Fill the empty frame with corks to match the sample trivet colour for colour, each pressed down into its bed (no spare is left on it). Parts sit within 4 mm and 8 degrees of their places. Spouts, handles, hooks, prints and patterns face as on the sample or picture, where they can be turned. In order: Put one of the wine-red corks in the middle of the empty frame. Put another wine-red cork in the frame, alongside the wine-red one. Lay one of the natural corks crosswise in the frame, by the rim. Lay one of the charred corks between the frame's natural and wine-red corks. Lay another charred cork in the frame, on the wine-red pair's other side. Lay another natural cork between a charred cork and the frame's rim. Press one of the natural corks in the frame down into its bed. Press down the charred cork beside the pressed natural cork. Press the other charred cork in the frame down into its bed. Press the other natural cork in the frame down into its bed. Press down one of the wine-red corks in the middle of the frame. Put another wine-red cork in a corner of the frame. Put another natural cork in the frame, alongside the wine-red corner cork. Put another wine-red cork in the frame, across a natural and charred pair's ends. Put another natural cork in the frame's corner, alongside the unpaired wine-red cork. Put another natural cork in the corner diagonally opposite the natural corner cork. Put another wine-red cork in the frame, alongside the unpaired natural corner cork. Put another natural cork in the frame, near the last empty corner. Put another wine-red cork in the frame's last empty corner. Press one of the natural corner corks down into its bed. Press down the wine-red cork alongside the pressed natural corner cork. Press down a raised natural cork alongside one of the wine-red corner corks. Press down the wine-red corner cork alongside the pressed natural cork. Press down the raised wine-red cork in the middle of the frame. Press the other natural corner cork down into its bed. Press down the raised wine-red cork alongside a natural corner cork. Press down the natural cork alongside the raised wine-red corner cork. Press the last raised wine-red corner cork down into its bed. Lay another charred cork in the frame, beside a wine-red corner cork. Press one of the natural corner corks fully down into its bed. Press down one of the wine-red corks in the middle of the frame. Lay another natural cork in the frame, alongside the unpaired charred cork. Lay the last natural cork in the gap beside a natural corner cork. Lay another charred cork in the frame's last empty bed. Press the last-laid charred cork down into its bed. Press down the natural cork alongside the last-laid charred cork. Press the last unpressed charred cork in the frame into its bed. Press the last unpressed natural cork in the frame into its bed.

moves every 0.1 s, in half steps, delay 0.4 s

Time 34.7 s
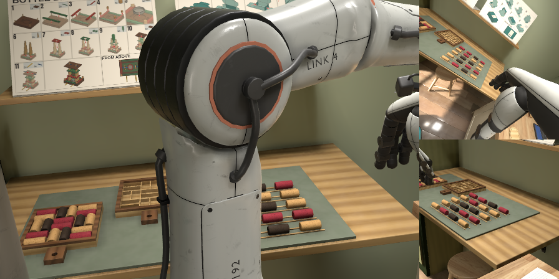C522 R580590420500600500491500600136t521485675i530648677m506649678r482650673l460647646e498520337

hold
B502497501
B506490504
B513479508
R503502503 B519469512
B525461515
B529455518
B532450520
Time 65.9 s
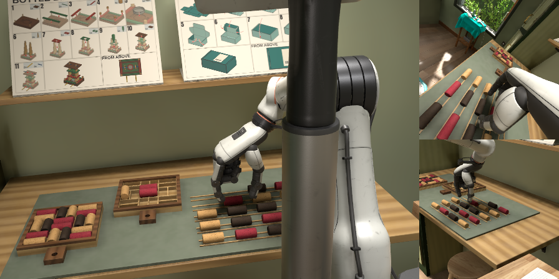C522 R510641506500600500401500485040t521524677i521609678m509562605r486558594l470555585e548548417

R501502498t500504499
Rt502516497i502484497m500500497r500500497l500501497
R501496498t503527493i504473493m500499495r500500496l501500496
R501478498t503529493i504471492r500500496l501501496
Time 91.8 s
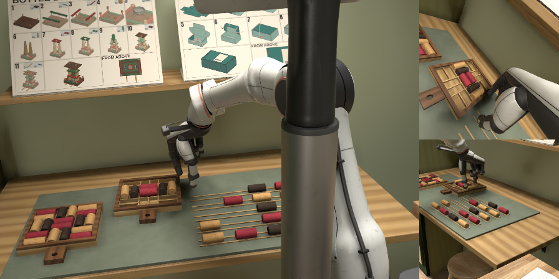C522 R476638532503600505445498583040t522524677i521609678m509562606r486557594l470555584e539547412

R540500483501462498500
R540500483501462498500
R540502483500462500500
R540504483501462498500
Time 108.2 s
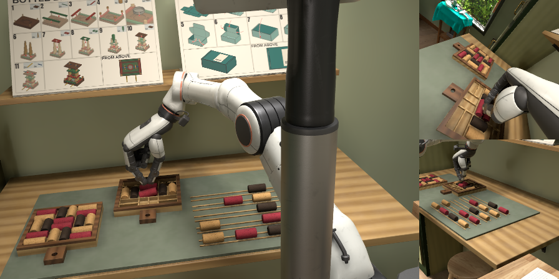C522 R446639532500600502401500490000t522556675i524575676m509562603r486557592l470556582e522571445

R496516499
R503524499
R509532499
R510534502t498493502
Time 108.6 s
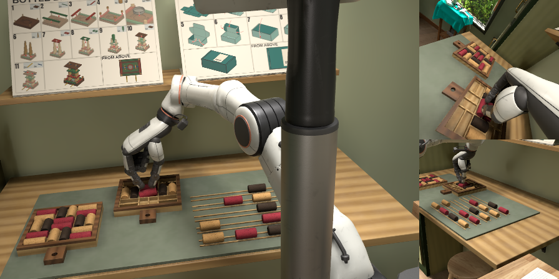C522 R445642532500600503401500490000t522552676i523581678m509562606r486557594l470556585e521572446

R510530502t497489503
R508502501t497489503
R508474501t497488503
R508466501t497488503
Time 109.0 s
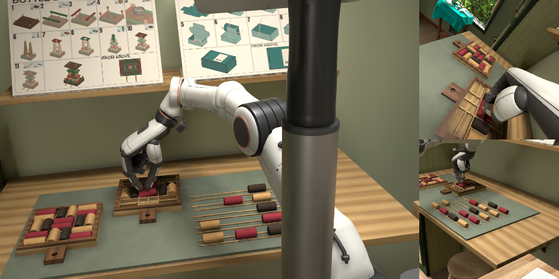C522 R445643532500600503401500490000t523559674i523581678m509562606r486557594l470556585e521572446

Rt500499500
R503494497t501504499
hold
R503496499t501502499i500502500
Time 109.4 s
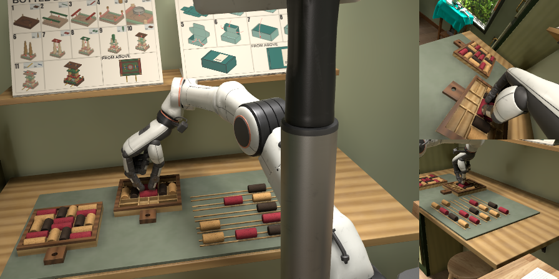C522 R445642532500600502401501490001t521549677i523581678m509562606r486557594l470556585e522572446

R515492495t500495500i499508500
R535488491504498501500t500489500i499513500
R558488487t500484500i499517500
R574490482504500501500t500482500i499518500
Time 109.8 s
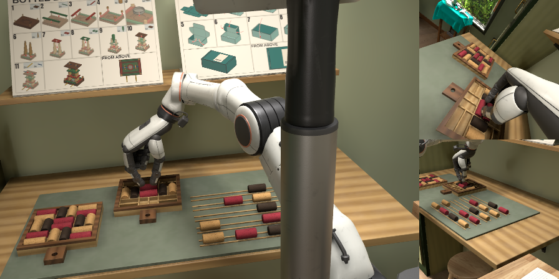C522 R446640532500600502401500490001t521549677i523582678m509562606r486557594l470556585e522571445

R590494481504500499500t500484500i499515500
R602496477504498499500
R606498477504498499500i500504500
R607498475504498499500
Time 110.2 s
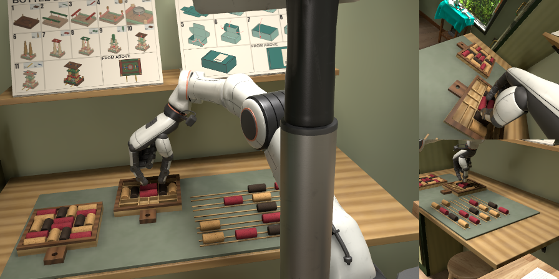C522 R454638530499600505401500489021t521537677i522597678m509562606r486557594l470556585e528564440

R606500477
R606502477503498499500
R599506478
R590508480503500499500
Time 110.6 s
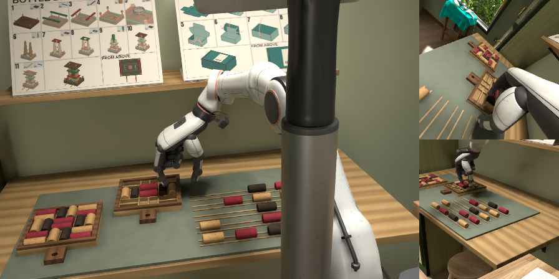C522 R476638526498600510401499488040t521524677i521609678m509562606r486557594l470556585e538554430

R572512483
R556512486501498498500
R532506493
R512502496499500497500
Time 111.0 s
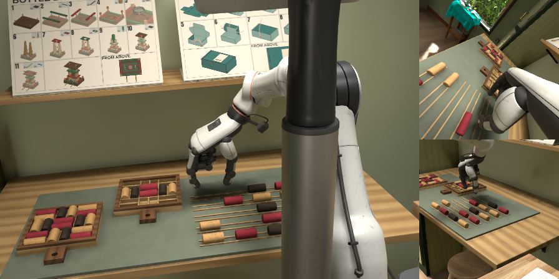C522 R496638522497599513401499487040t521524677i521609678m509562606r486557594l470556585e544550424

R501500498
hold
hold
R501522498500498500500t500503500i500499500
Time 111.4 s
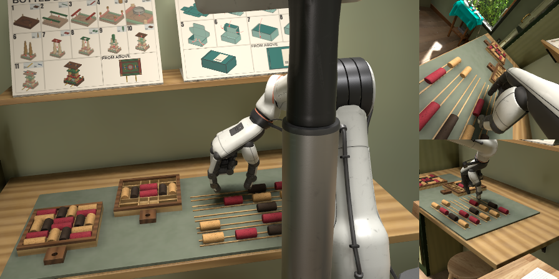C522 R508641519497599514401499487040t521524677i521609678m509562606r486557594l470556585e548549420

R501544498500496500500t500507500i500495500
R501542498
R500522500t500506500i500495500
R501508498t500504500i500496500
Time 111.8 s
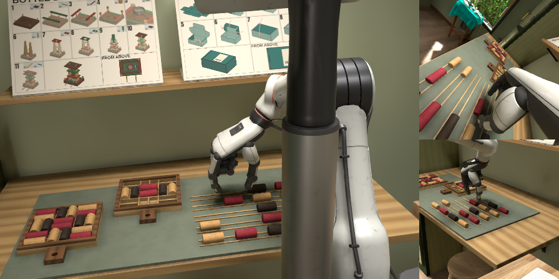C522 R508641519498599514401500487040t521524677i521609678m509562606r486557594l470556585e548549421

Ri500496500
Rt501506499i501494499m500500499l500500499
R501496498t502519495i502482496m500500496r500501496l501500497
R501478498t503531491i503471492m500499495r500500496l501501496
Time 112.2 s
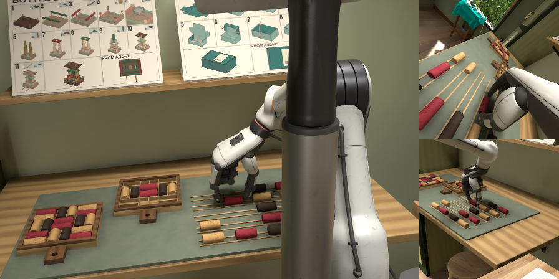C522 R508649520498599513401500485031t521530677i522604678m509562606r486557594l470556585e547550423

R498458499t502527493i503473493m500500495r500500496l501501496
R483446505503500499500m500500495r500500496l501501496
R464448512504502499500t502524494i503475494m500500496r500500496
R439460521506502500500t502522495i503477495m500500496r500501496l500501497
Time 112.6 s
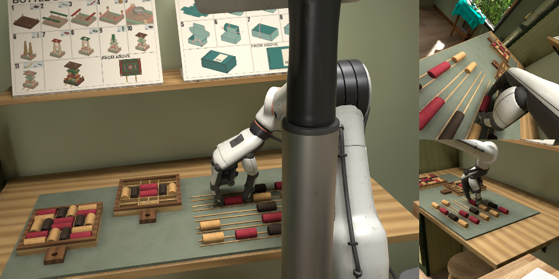C522 R508649519498599513401500485026t521534676i522601678m509562603r486558591l470556583e547550423

R421474529508500503500t501520495i502479495m500500496r500501496l500501497
R412488532508500503500t501519496i502481496m500500496r499501496l500501497
R409496533508502503500t501517496i502482496m500500496r499501496l500501497
R409498533508502503500t501516497i502483497m500501496l500501497
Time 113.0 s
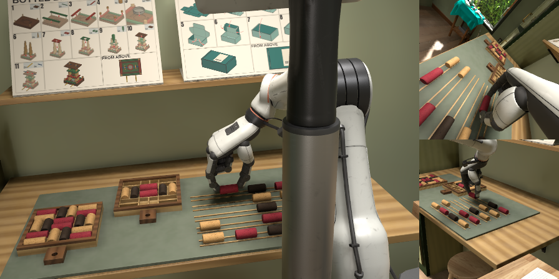C522 R502638522498599516401500486025t521535676i522601678m509562597r486557586l470557578e545550422

R409498533509502503500t501515497i502484497r500502498
R409498535509502503500i502485497m500502498r500502498
R409498535509500503500t501514497
R409500533509500503500i501486497r499502499
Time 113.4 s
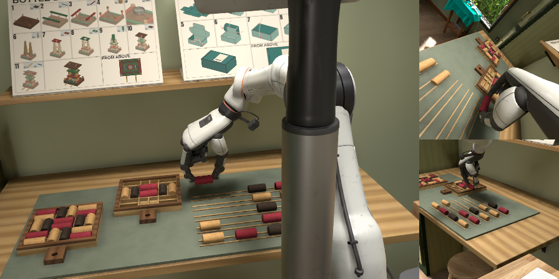C522 R483636530498598520401501487026t521534676i522601678m509562592r486559582l469559574e539553428

R409500533509502503500t501513497i501487497
R411500536511502504500
R411500536511500504500
R418502532509500503500t501516497i502484497
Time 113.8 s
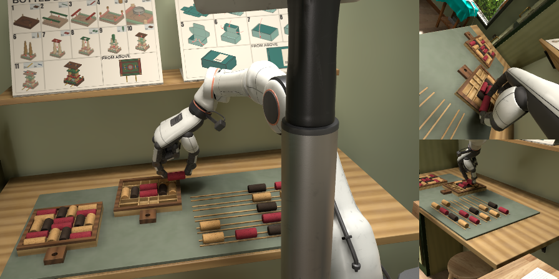C522 R465636537498597524401501488027t521534676i522601678m509564589r486560580l469559573e533558434

R427504527508502503500t501519496i502481496
R443504522508502503500t501520496i502480496
R460502517i502481496
R481500510t502519496
